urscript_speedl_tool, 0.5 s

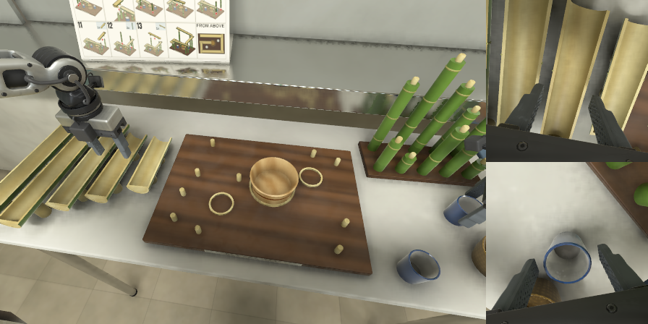R 491 462 243, 0 100 0, 62 0 78, 76. L -310 426 373, 0 100 0, 99 0 -14, 58. Base. Head 8 52. Camera 512, 0 78 62, 100 0 0

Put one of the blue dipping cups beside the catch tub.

speedl(in_tool([0.000, -0.001, 0.014, 0.01, -0.01, 0.00]), a=5) # right
rq_move(79) # right
speedl(in_tool([0.000, 0.000, 0.000, 0.00, 0.00, 0.00]), a=5) # left
rq_move(121) # left
set_base([0.000, 0.000, 0.000])
set_head([0.00, 0.00])
